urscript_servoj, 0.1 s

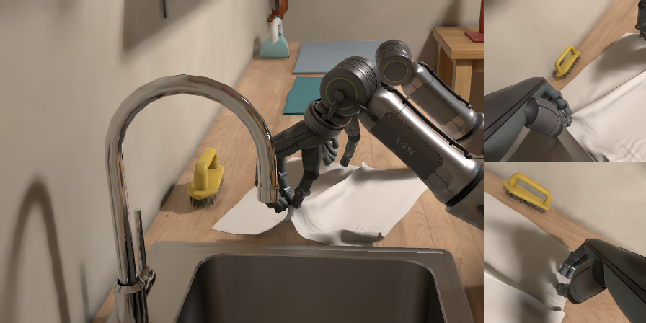R joints 25 17 111 2 -101 26, 659 -337 25, 1 -1 -100, 94 -34 1, 18, tips 18 38 148, 25 74 149, 5 73 149, -15 75 145, -33 76 130. L joints 45 -11 87 2 -93 -8, 730 -5 71, 0 0 -100, -89 46 0, 0, tips 19 -52 146, 25 -67 148, 5 -69 148, -15 -65 145, -33 -67 130. Torso joints 789. Camera 653 1013 527, 15 -92 -35, -99 -14 -4
servoj([0.4367, 0.2959, 1.9361, 0.0291, -1.7598, 0.4578]) # right
rq_move(215) # right
set_thumb([0.018, 0.038, 0.148]) # right
set_index([0.025, 0.074, 0.149]) # right
set_middle([0.005, 0.073, 0.149]) # right
set_ring([-0.015, 0.075, 0.145]) # right
set_little([-0.033, 0.076, 0.130]) # right
servoj([0.7774, -0.1952, 1.5269, 0.0292, -1.6227, -0.1448]) # left
rq_move(255) # left
set_thumb([0.019, -0.052, 0.146]) # left
set_index([0.025, -0.067, 0.148]) # left
set_middle([0.005, -0.069, 0.148]) # left
set_ring([-0.015, -0.065, 0.145]) # left
set_little([-0.033, -0.067, 0.130]) # left
set_torso([0.789])

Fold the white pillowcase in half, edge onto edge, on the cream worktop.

servoj([0.4284, 0.2915, 1.9162, 0.0239, -1.7276, 0.4556]) # right
set_ring([-0.015, 0.074, 0.145]) # right
set_thumb([0.019, -0.055, 0.145]) # left
set_index([0.025, -0.064, 0.147]) # left
set_middle([0.005, -0.068, 0.148]) # left
set_little([-0.033, -0.068, 0.130]) # left
